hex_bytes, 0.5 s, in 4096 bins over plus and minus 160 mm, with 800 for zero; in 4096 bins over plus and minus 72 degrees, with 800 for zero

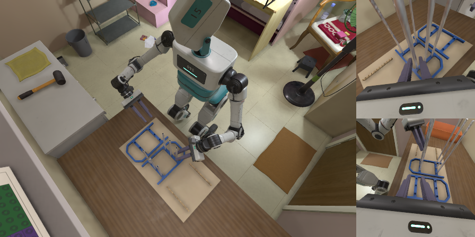R -173 989 467, 58 59 -56, -69 0 -72, 34. L 6 1034 249, -69 72 -11, -16 0 99, 23. Base. Camera 1162, 1 91 42, 100 -1 0

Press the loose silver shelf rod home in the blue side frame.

77D90D89B8047E0805BBA9387FF6B97DA835824D1A800800800
